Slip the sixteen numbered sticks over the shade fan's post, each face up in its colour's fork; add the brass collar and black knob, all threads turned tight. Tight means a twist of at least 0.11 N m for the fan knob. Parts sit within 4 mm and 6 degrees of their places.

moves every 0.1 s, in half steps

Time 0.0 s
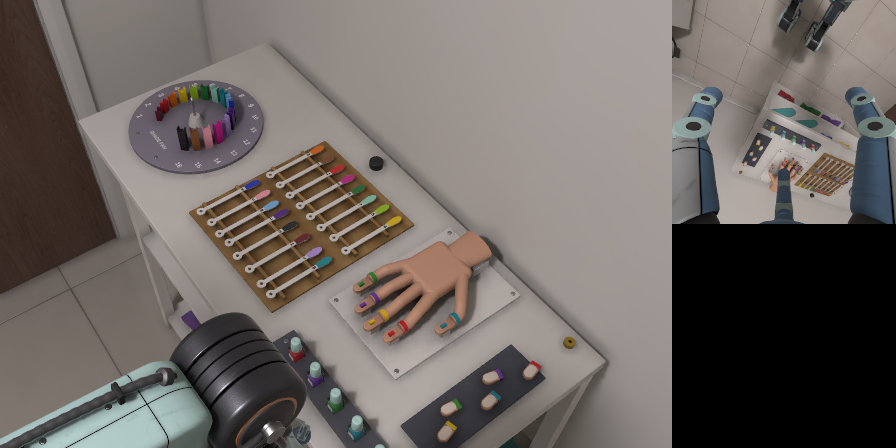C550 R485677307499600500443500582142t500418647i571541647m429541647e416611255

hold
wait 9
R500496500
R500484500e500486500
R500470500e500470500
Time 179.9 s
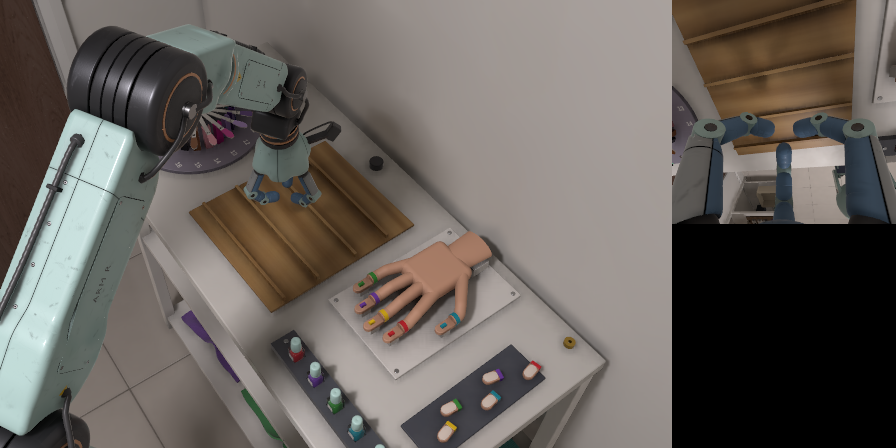C550 R484729452501600508492508401023t500480633i517510633m483510632e456614384

B501473500
B500476501
B500478501
B500480500
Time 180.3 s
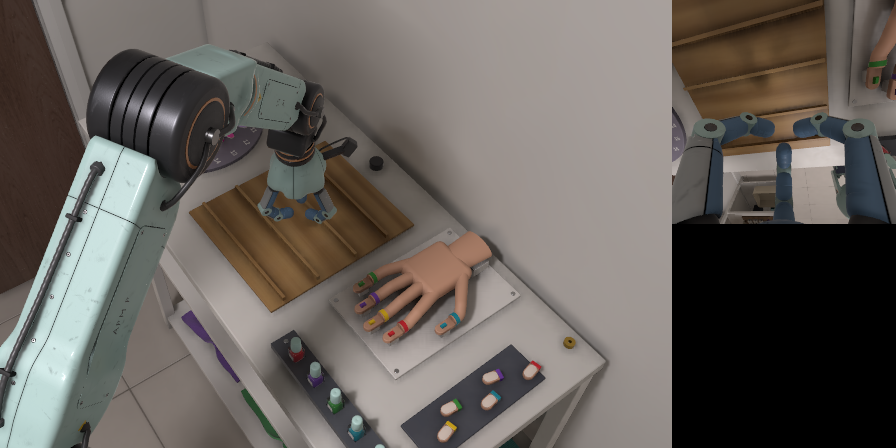C550 R489729443501600508492508401023t500480633i517510633m483510632e462614375

B500483500
B500486500
B500489500
B500493500
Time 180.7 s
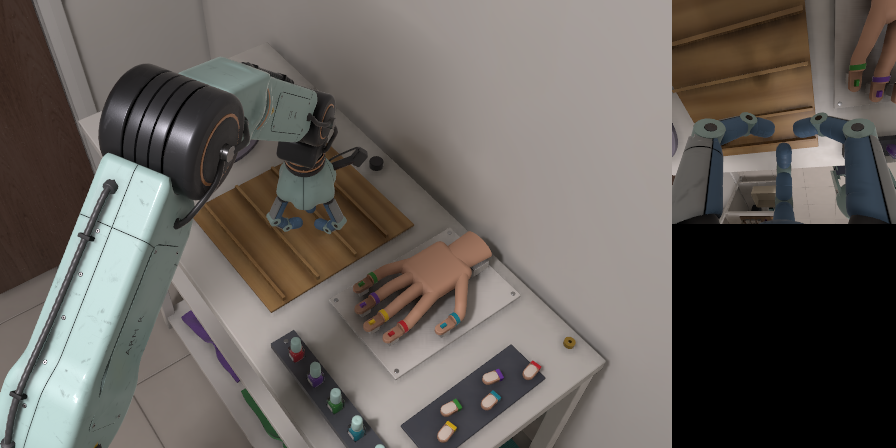C550 R493729439501600508492508401023t500480633i517510633m483510632e466614370

B500496500
hold
hold
R526502489499486498500
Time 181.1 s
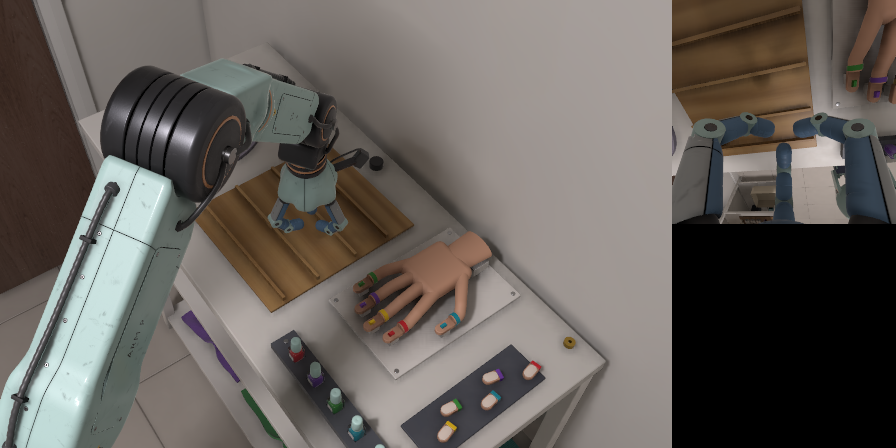C550 R493729438501600508493508401023t500480633i517510633m483510632e467614369

R555502476501470496500
R581502465499448492500
R596504458499430490500
R598504458496420489500
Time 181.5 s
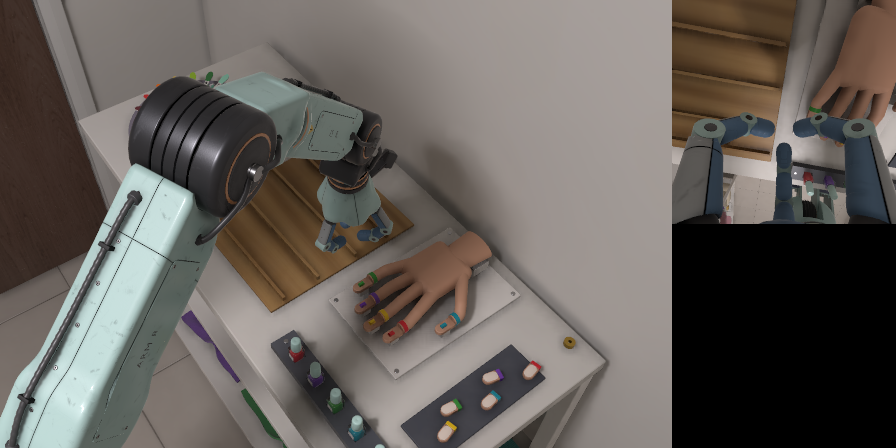C550 R512730430503600509535507407023t500480633i517510633m483510632e473614366

R592504460496418487500
R585504464496418487500
R581504465496416487500
R579502466495416485500
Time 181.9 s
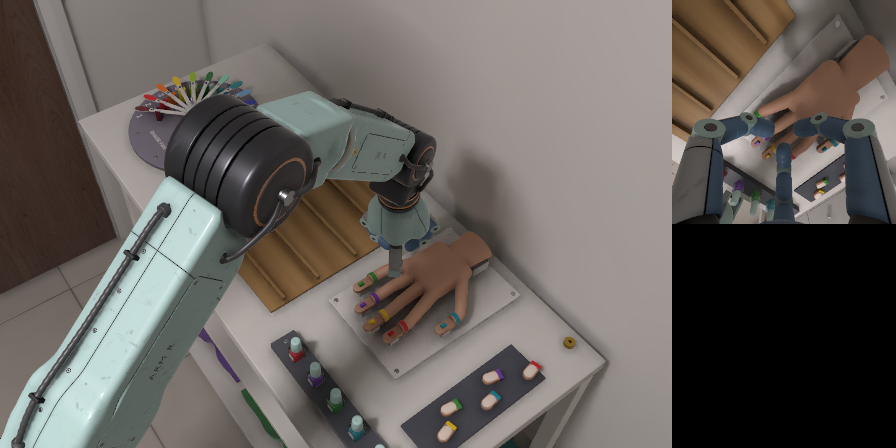C550 R530731423507599509583499445023t500480633i517510633m483510632e481617362

R579502466493416485500
R579502466493416485500
R583504465491416486500
R589502463491416486500
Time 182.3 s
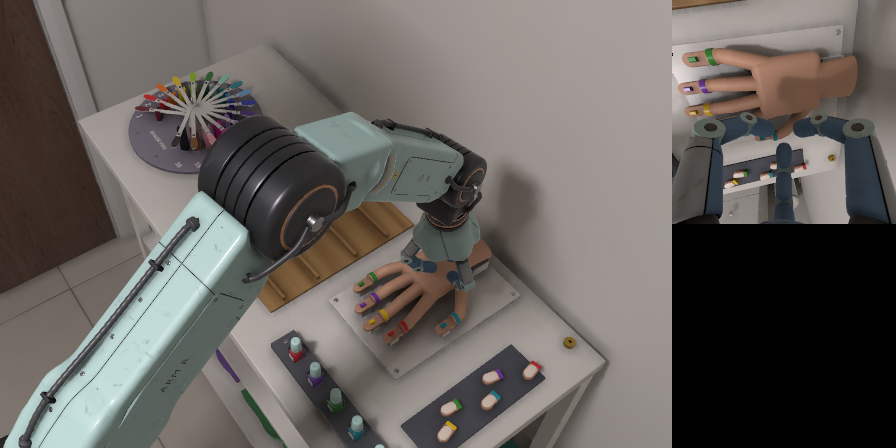C550 R548732415511599510599489504023t500480633i517510633m483510632e489620359

R594504459491418486500
R607504455491422486500
R616506450489432487500
R620504448493458492500
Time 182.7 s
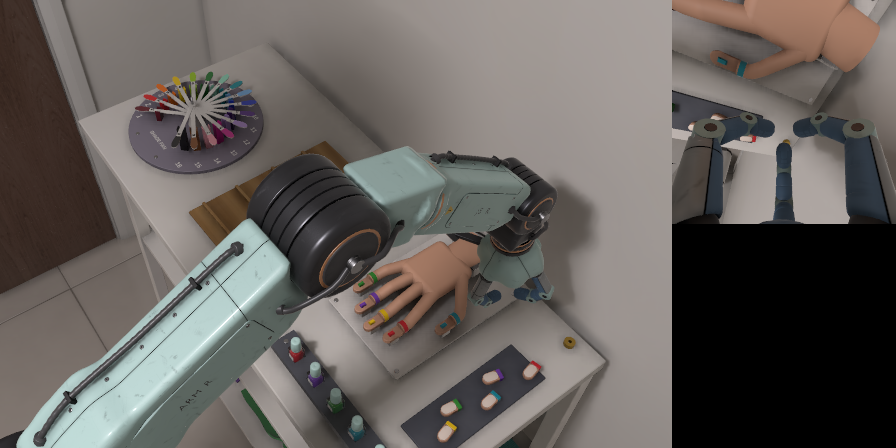C550 R571732405514599510582483554023t500480633i517510633m483510632e499628354

R622510448
R605534455
R583560465
R546570481
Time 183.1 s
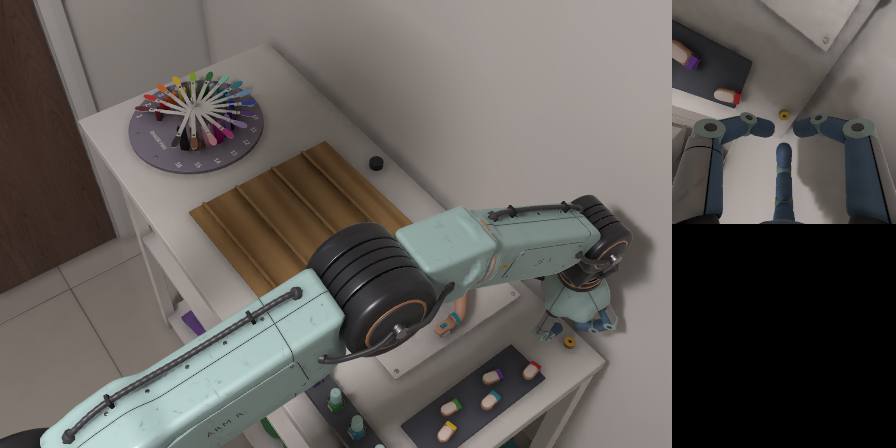C550 R591739397514599510581483557023t500480633i517510633m483510632e511647350

R515562495
R501536502
hold
hold
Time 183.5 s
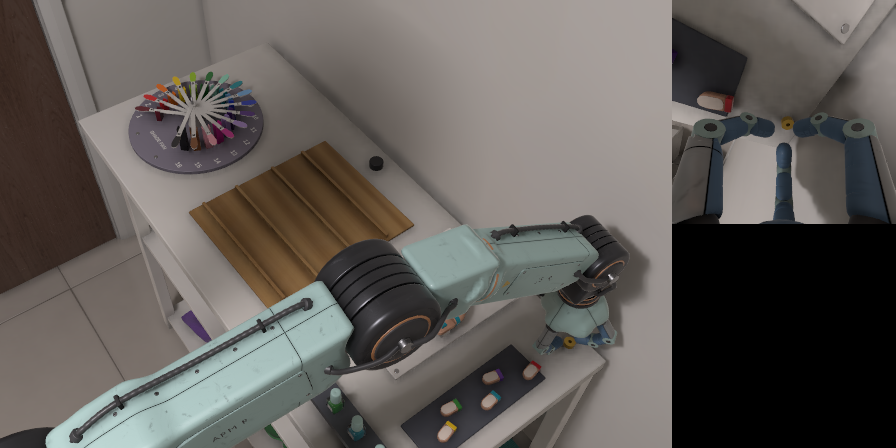C550 R593748396514598510581483556023t500480633i517510633m483510632e513654350

hold
R503502501
R505506503
R507508502
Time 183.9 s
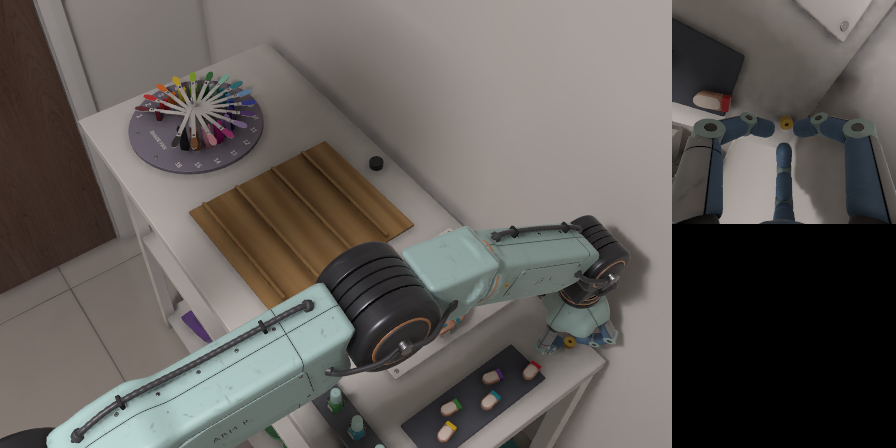C550 R593749396514598510581482556023t500480633i517510633m483510632e513656350

R507510502
R507508502
R505510503
R507510502
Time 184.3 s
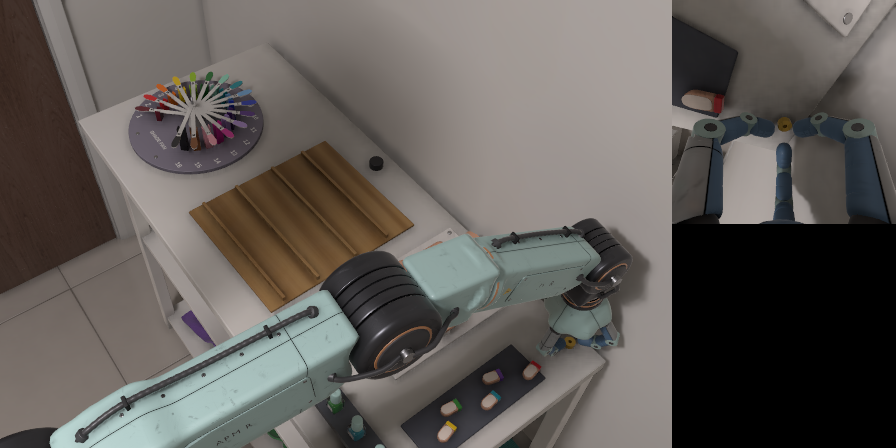C550 R595751397514598510581483556023t500480633i517510633m483510632e514660351

R508508504
R507508502
R505510503
R503510501
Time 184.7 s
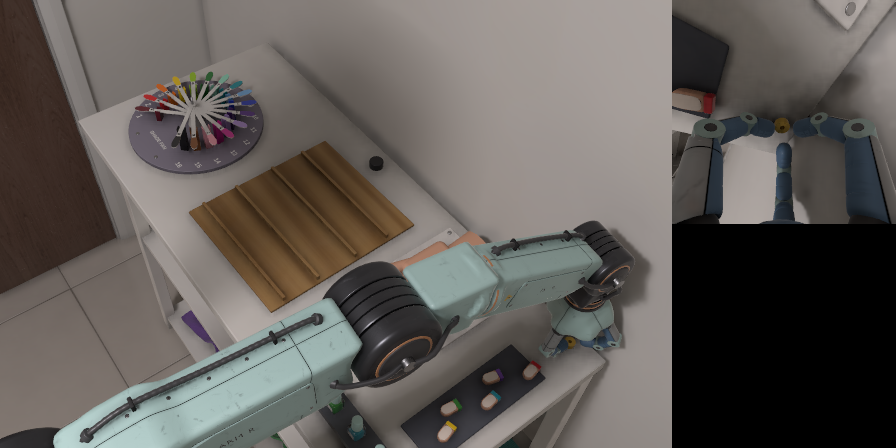C550 R596753397514598510581483556023t500480633i517510633m483510632e514664351

R500510500
R500508500
R500508500
R500508500
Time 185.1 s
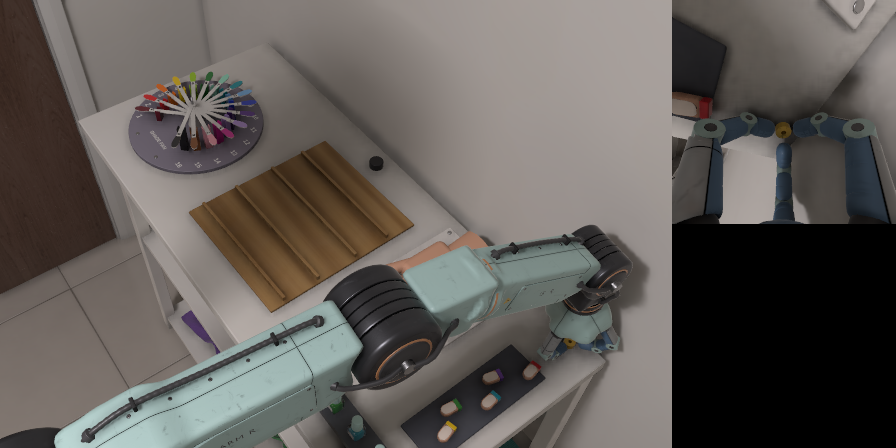C550 R596754397514598510581482556023t500480633i517510633m483510632e515666351

R500506500
hold
hold
Rt500504500i497498500m503498500
Rt500506500i495497500m504498500
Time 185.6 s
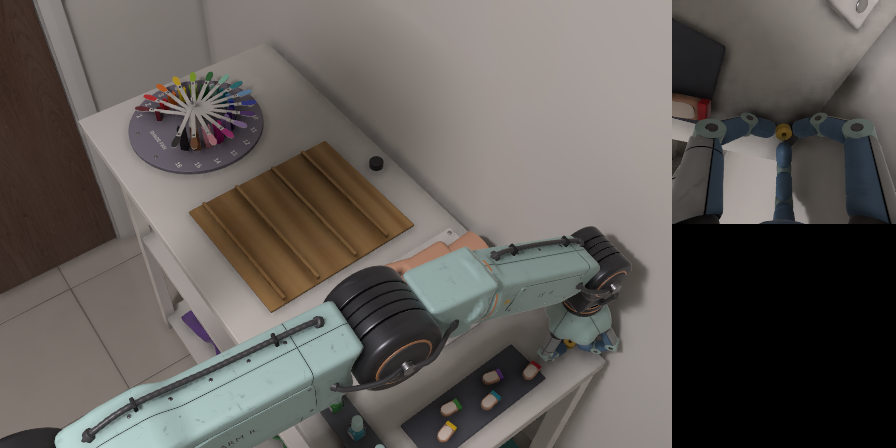C550 R596755397514598510581482556020t500482633i516509633m484509632e515666351

Rm504498500
Rt500505500i495497500m504498500
Rt500504500i495497500m504498500
Rt500502500i499500500m502499500
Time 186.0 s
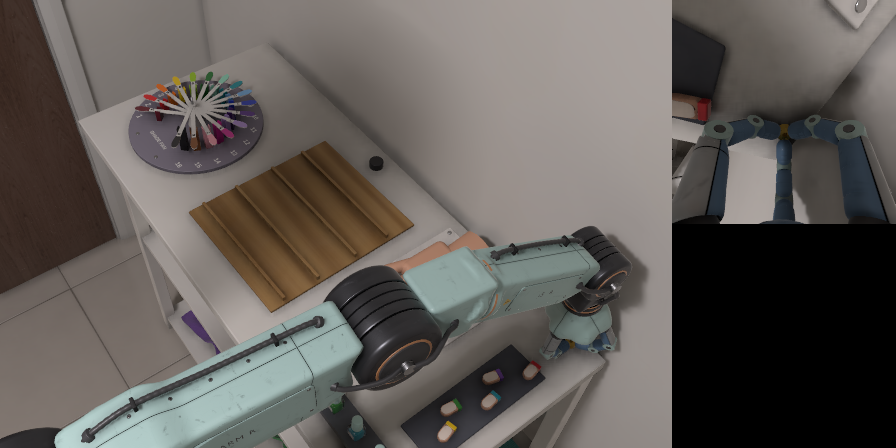C550 R596755397514598510581482556012t500487634i512507634m487508634e515666351

Rt500501498i497498497m503498497
Rt500502497i496498496m504497496
R500500500
R500476500i496498498m504498497
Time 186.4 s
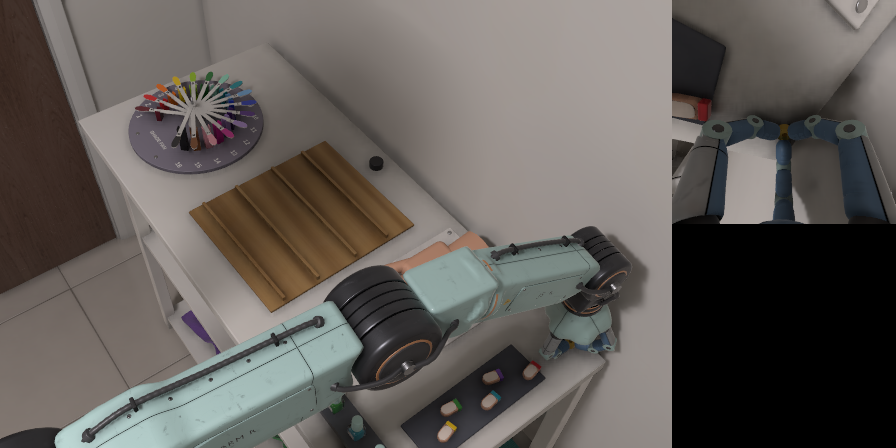C550 R596755397514598510581483556012t500487632i512507633m487507633e515666351

R500446500t500502499
R496408501
R490384503
R454402519500496500500
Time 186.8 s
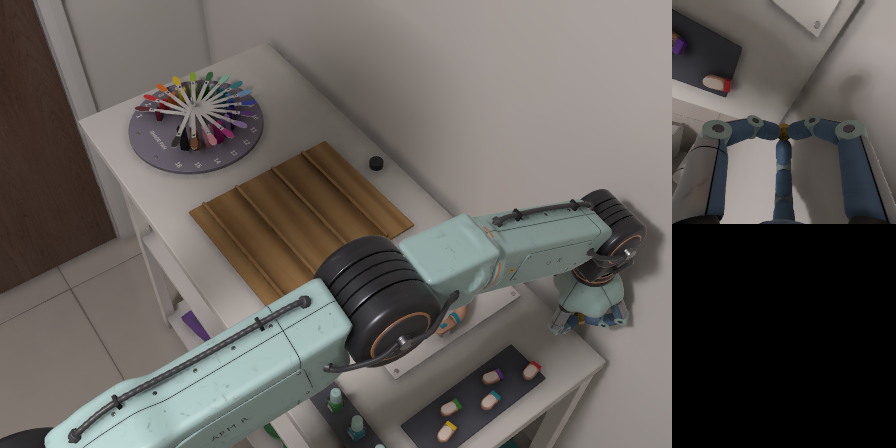C550 R595734398515598511581482556012t500486632i512507633m487507632e513653350

R409446536498490501500
R379476548496484501500
R369494551497478503500
R371500550497474503500
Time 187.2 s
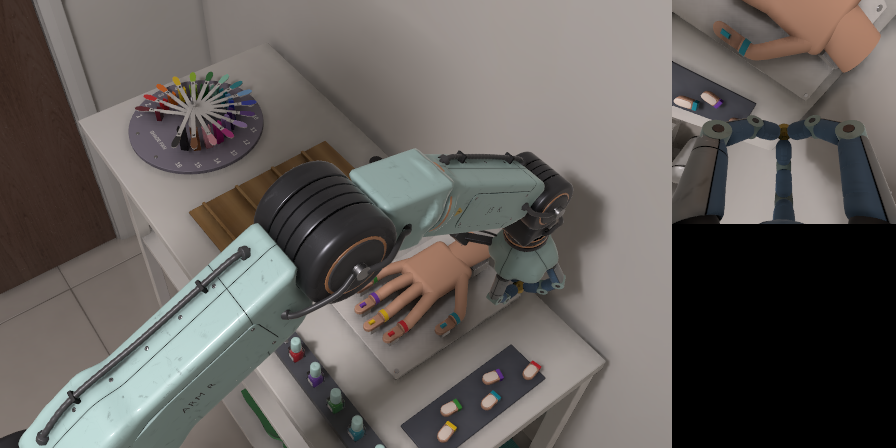C550 R568730408513599511572483567011t500486632i512507633m487507632e500630354

R369500551497472503500
R371502550497470503500
R371502550497468505500
R371500550497468505500
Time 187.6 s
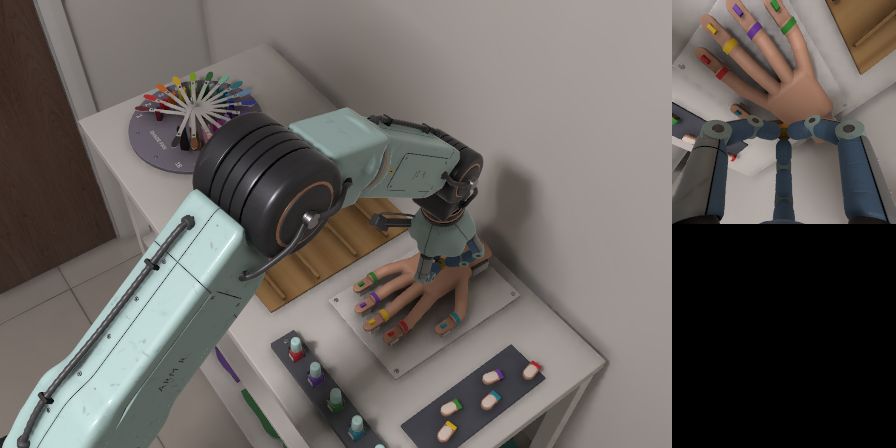C550 R540730419509599511555486582011t500486632i512507633m487507632e488619358

R371500550499468503500
R368500553499468503500
R369500551499472503500
R373500550499476503500
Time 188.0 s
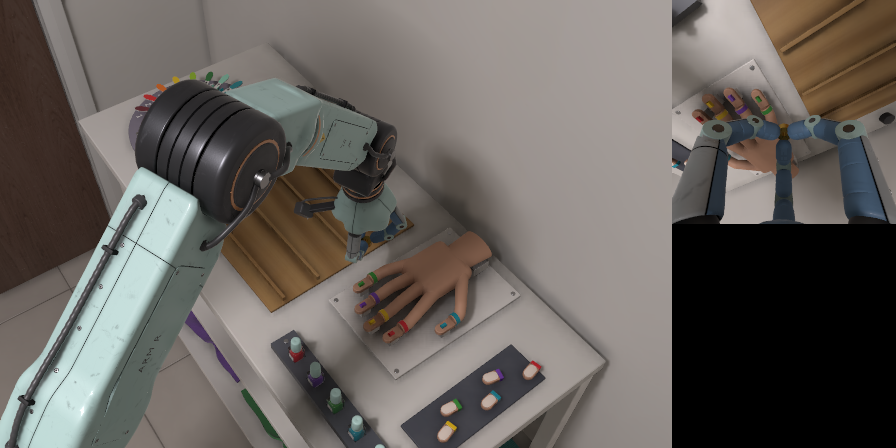C550 R512730430506599512536487592011t500486632i512507633m487507632e476613363

R379500548499480503500
R397500540501488502500
R424500531501496502500
R457500518
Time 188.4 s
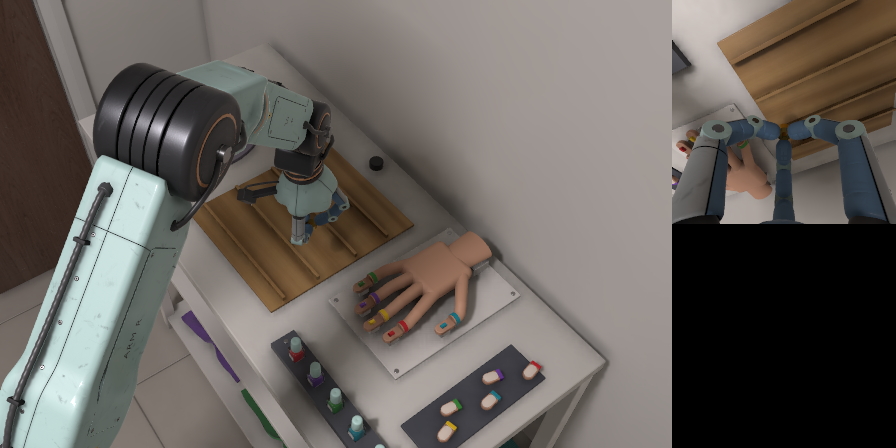C550 R492730438504599512529488595011t500486632i512507633m487507632e466612367

R485500507
hold
hold
hold
hold
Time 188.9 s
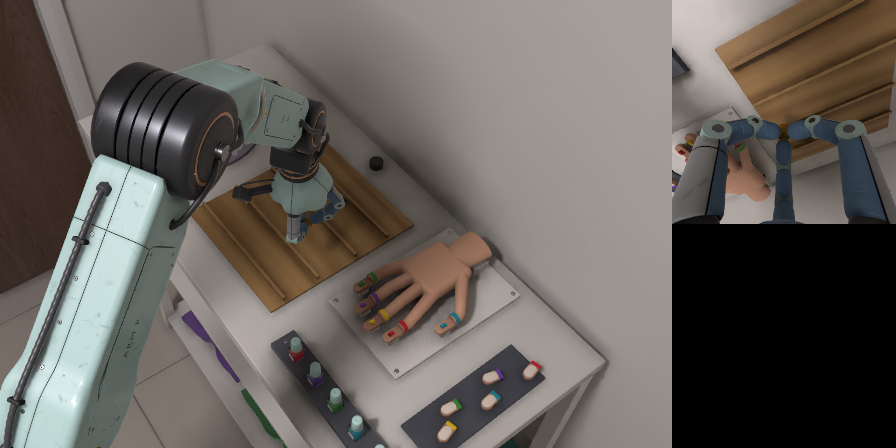C550 R491730438504599512529488595011t500486632i512507633m487507632e465612368

B500501500
B500504500
B500507500
B500510500
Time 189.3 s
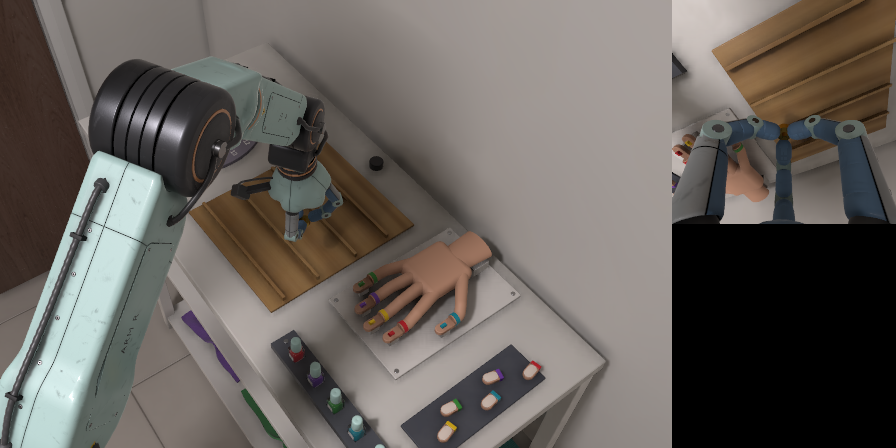C550 R490730440504599512529488595011t500486632i512507633m487507632e465612369

B500514500
B500517500
B500520500
B500523500
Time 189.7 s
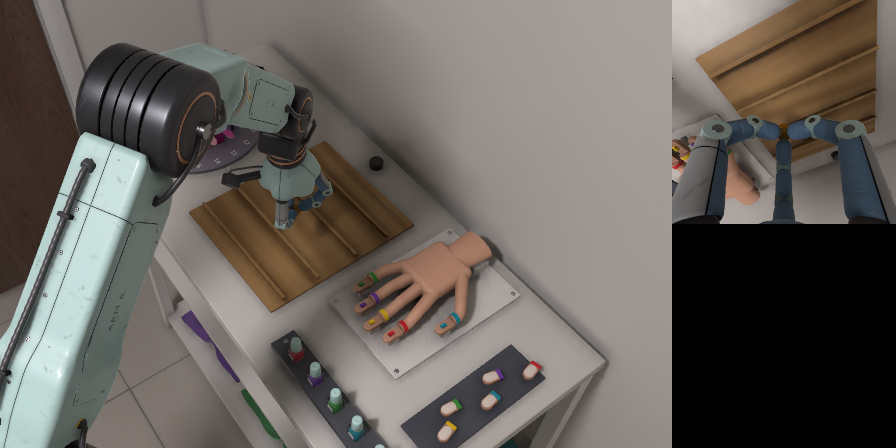C550 R486730446504599512529488595011t500486632i512507633m487507632e461612375

B501525500
B501527499
B500529499
B500532500
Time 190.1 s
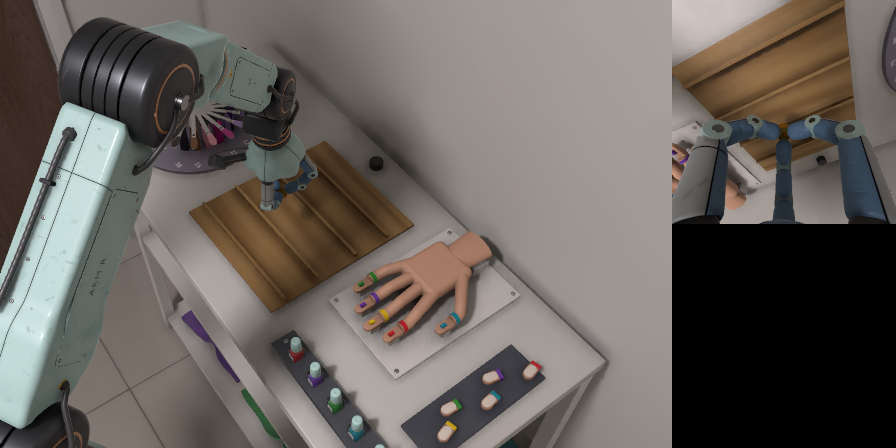C550 R479730456504599512529488595011t500486632i512507633m487507632e454612384

B500534500
B500536500
B500536500
B501537500
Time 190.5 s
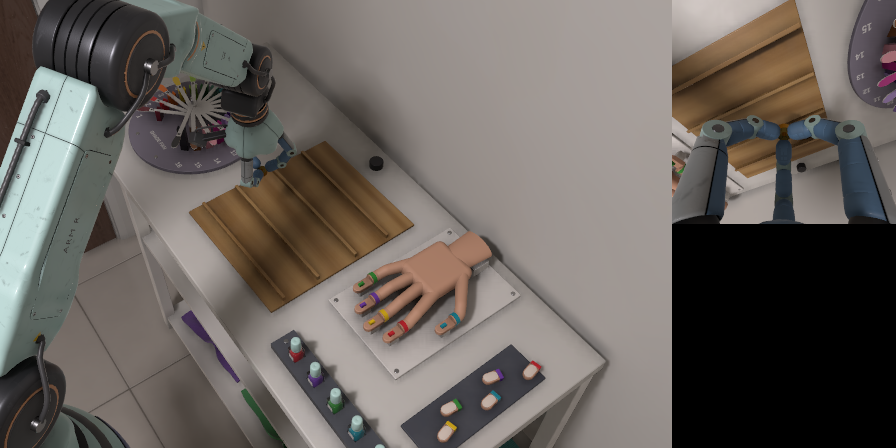C550 R470730469504599512529488595011t500486632i512507633m487507632e446612397

B501538500
B500540500
Rt500501499m505499497 B500540499
B500540499
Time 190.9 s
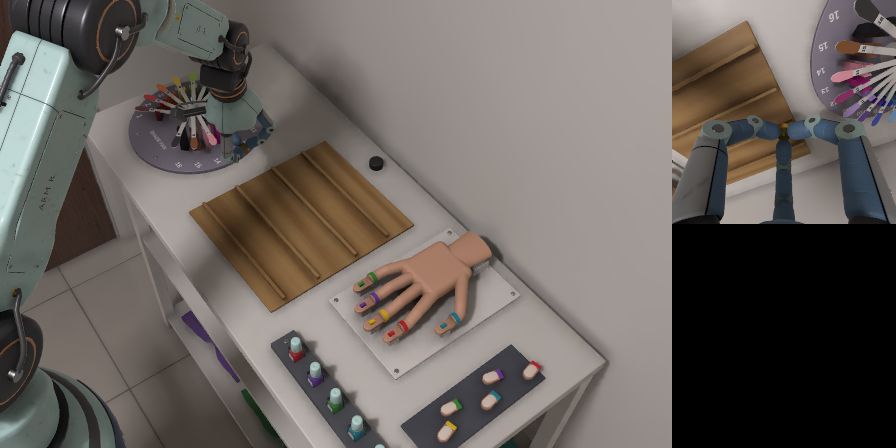C550 R461730483504599512529488595012t500486632i512506633m488507632e436612411

B500539500
B501538500
B501537500
B500537500
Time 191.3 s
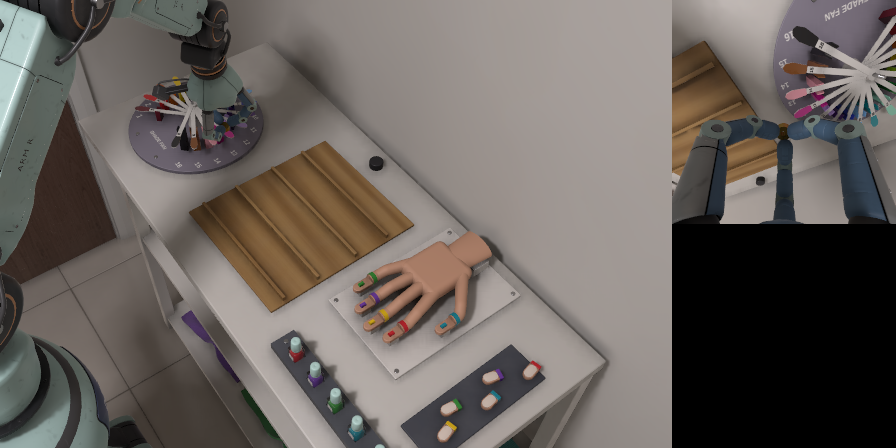C550 R452730497504599512529488595012t500486633i511506633m488508632e427612425

B500536500
Ri497498497m503497498 B500534499
B500532499
B500530500
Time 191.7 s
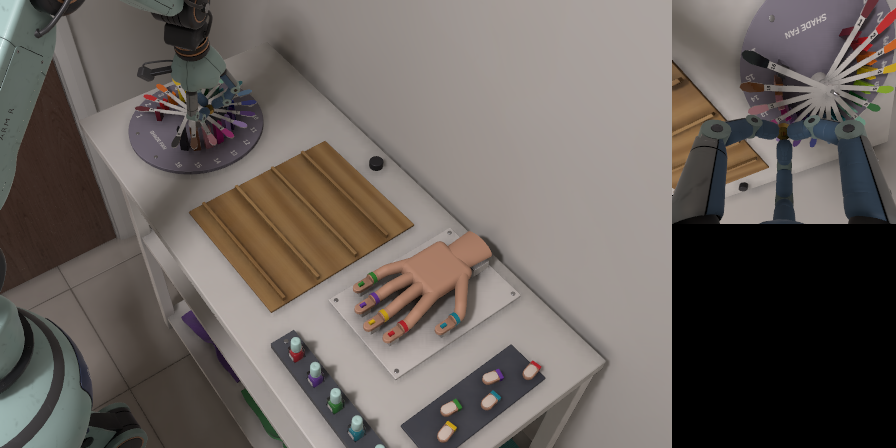C550 R444730509504599512530488595012t500485633i511506632m488507632e418612437

B501528500
B501525500
B500523500
B500520500
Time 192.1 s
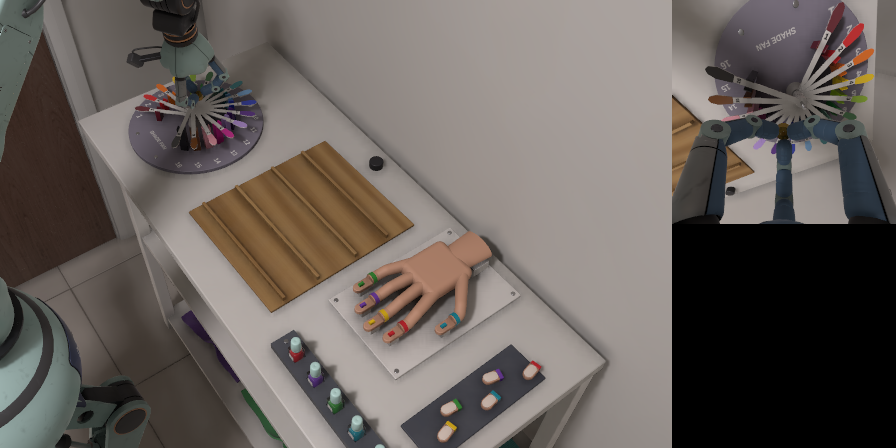C550 R438730518504599512530488595012t500485633i511506632m488507632e412612447

R499500498 B500518500
B500514500
B500511500
B500508500
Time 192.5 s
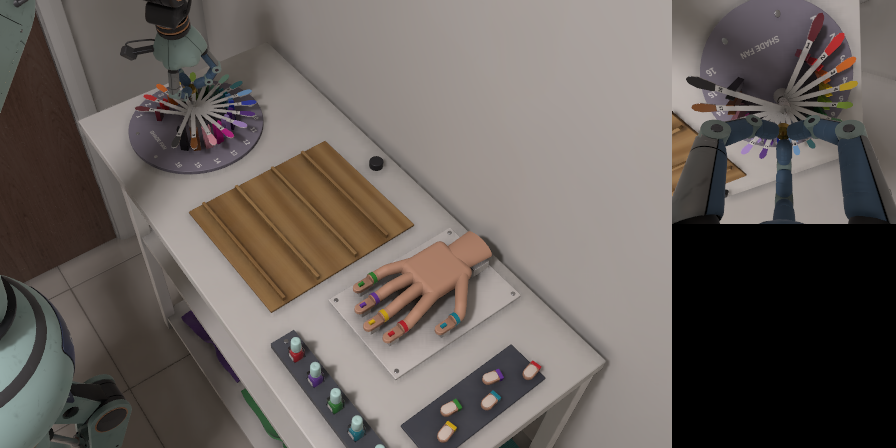C550 R435730522504599512530488595012t500485633i511506632m488507632e409612452

Rt500503499i498498499m503497498 B500505500
hold
hold
hold
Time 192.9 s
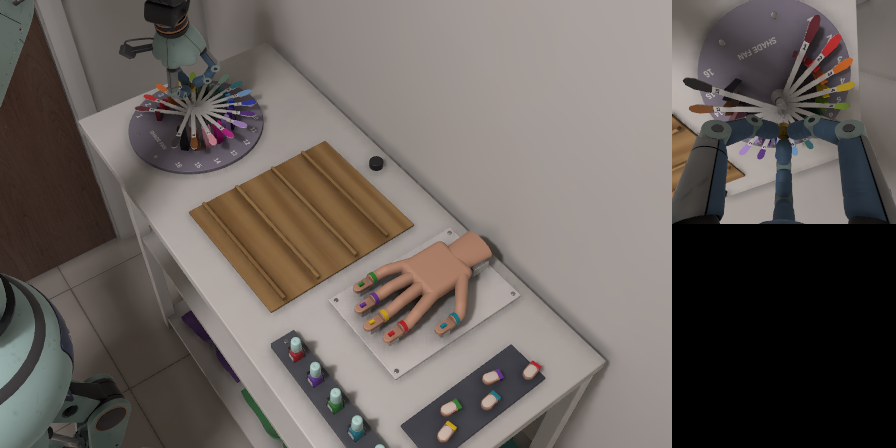C550 R434730523504599512530488595011t500485633i512506632m488507632e408612453

hold
hold
R500502500498500501500
R499506503494500502500
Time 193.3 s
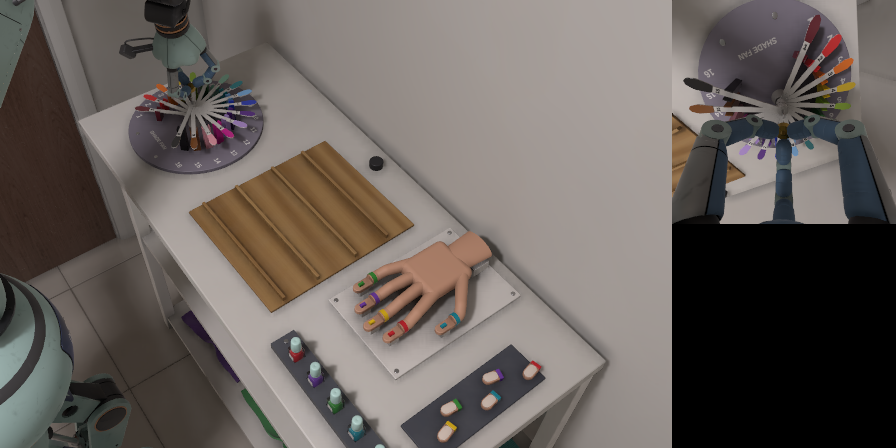C550 R434730523503599511530489595011t500485633i512506633m488507632e408612453

R499508503489500504500t500504497m502497498
R499510504487500504500
R497510505487500504500
R497510505489500504500
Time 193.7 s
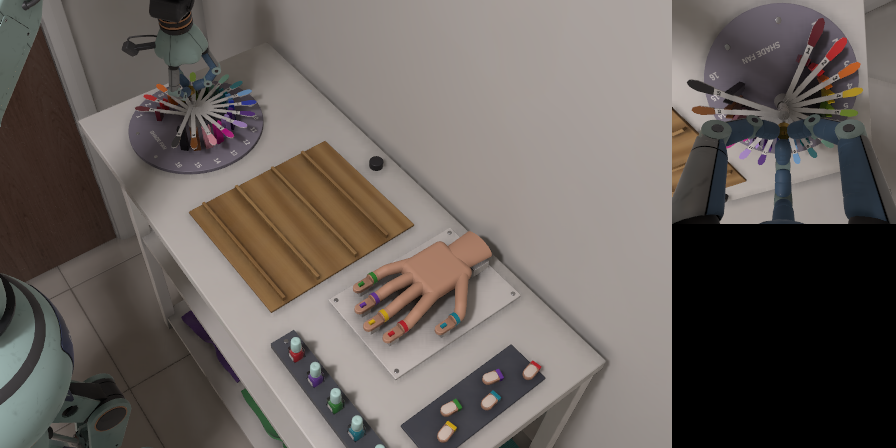C550 R434732524500600501530499595012t500486633i512506633m487506632e409617457

R499512503489500504500
R499512503
R498512501
R500510500
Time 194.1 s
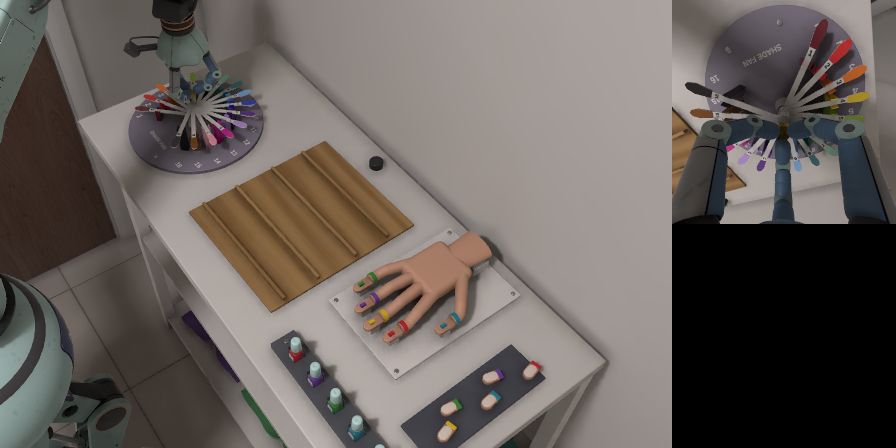C550 R433735524499600497530503595012t500486633i512506633m487506632e409620460

R502512499
R500512500
R500512500
R500512500
